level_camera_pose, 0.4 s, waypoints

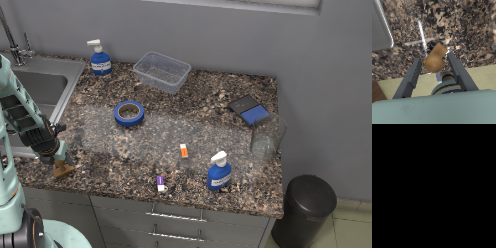R -384 998 716, 3 97 24, 99 0 -12, 54. Camera 1049, 2 75 67, 100 -2 0
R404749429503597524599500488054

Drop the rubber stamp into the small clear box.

R404750429503597524599500488024
